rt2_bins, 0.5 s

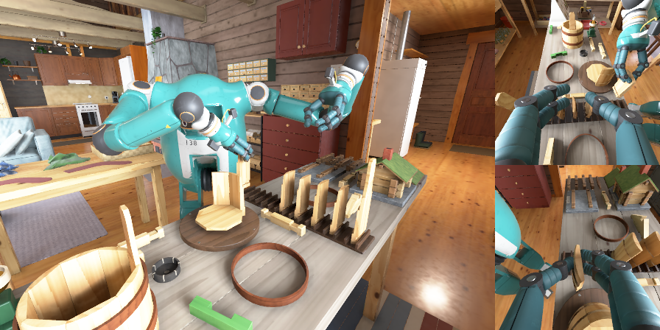R 368 132 175, -44 61 -65, 81 59 1, 4, tips 0 -11 145, 12 10 147, -12 11 147. L 457 317 278, 39 -67 -64, -87 -50 -1, 22, tips 0 20 145, 12 -19 147, -12 -19 147. Base. Camera 1045 46 364, -94 14 -31, 15 99 -1

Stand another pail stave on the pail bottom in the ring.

0 132 42 122 129 128 129 255 128 128 128 128 128 128 128 128 128 128 128 128 128 128 128 209 128 128 128 128 128 128 128 128 128 128 128 128
